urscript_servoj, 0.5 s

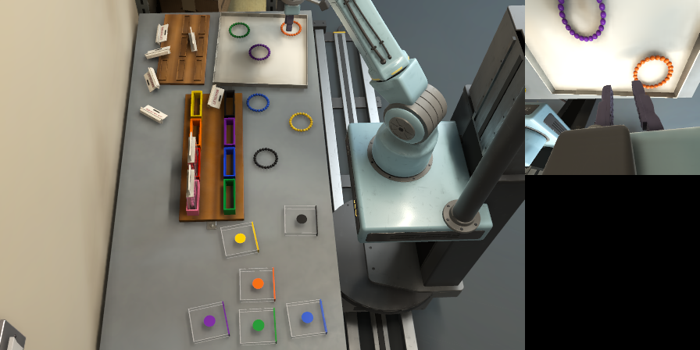R joints 40 44 -31 101 20 61 -110, 326 -429 74, 6 14 -99, 5 -99 -14, 25. Torso joints 494. Base. Camera 442 833 1281, -2 -53 -85, -100 3 0
servoj([0.6973, 0.7647, -0.5415, 1.7691, 0.3501, 1.0567, -1.9115])
rq_move(165)
set_torso([0.494])
set_base([0.000, 0.000, 0.0000])

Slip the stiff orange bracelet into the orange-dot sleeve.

servoj([0.7142, 0.7936, -0.5348, 1.8207, 0.3874, 0.7972, -2.0626])
set_base([0.000, 0.000, -0.0001])
